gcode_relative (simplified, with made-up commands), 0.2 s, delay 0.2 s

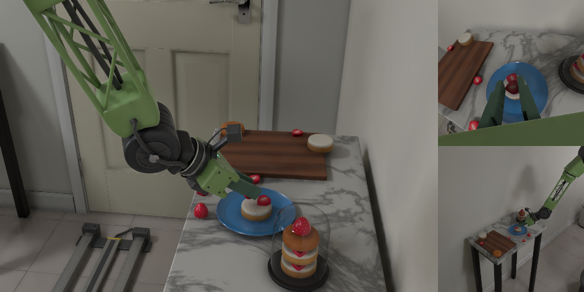R 895 -59 59, 74 -22 -63, -29 -96 0, 25. Base. Camera 361 -632 604, 54 68 -50, 78 -62 -1

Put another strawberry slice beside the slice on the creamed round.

G91 G1 X0.0 Y0.0 Z0.0 A0.0 B0.0 C0.0 S24.4
